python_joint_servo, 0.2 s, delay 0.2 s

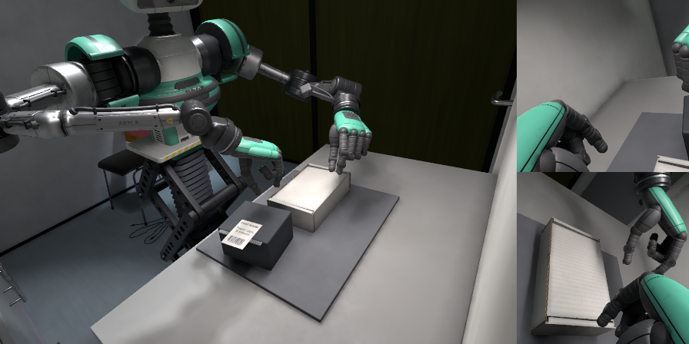R joints 97 65 -103 122 87 -39 -7, 433 -106 990, 11 5 -99, 45 89 9, 17, tips 15 24 124, 15 69 125, 7 43 75, -10 40 66, -21 39 60. L joints 51 40 -50 97 84 -44 -7, 535 16 1002, 1 -48 -87, -66 65 -37, 21, tips 15 -22 124, 15 -71 125, 7 -44 74, -10 -40 66, -22 -39 60. Torso joints 305. Base. Camera 794 -521 1321, -60 65 -47, 77 63 -11
right.servo_j([1.699, 1.128, -1.797, 2.133, 1.511, -0.675, -0.121])
right.gripper.move(0.017)
right.move_thumb(0.015, 0.024, 0.124)
right.move_index(0.015, 0.069, 0.125)
right.move_middle(0.007, 0.043, 0.075)
right.move_ring(-0.010, 0.040, 0.066)
right.move_little(-0.021, 0.039, 0.060)
left.servo_j([0.898, 0.690, -0.881, 1.689, 1.471, -0.769, -0.126])
left.gripper.move(0.021)
left.move_thumb(0.015, -0.022, 0.124)
left.move_index(0.015, -0.071, 0.125)
left.move_middle(0.007, -0.044, 0.074)
left.move_ring(-0.010, -0.040, 0.066)
left.move_little(-0.022, -0.039, 0.060)
torso.move(0.305)
base.move(0.000, 0.000, 0.000)

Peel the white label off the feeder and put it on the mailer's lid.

right.servo_j([1.548, 1.321, -1.671, 2.014, 2.114, -0.689, -1.042])
right.move_ring(-0.010, 0.040, 0.067)
left.move_little(-0.021, -0.039, 0.060)
